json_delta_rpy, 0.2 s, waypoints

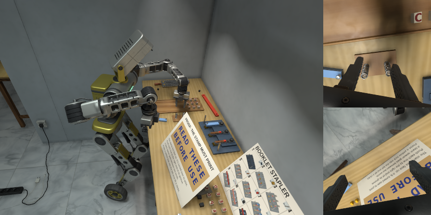R 317 -340 328, 0 0 -100, 0 100 0, 110. L 418 193 97, 1 1 -100, 100 -1 1, 49. Base. Camera 491 -986 1009, -14 77 -63, 98 21 4

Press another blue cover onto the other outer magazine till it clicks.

{"right": {"position": {"x": 0.0, "y": 0.0, "z": 0.4}}, "left": {"position": {"x": -20.4, "y": -16.1, "z": 0.0}, "rotation": {"roll": -0.3, "pitch": 0.4, "yaw": -18.5}}, "base": {"forward": 0.0, "left": -0.1, "turn_left": 0.0}}
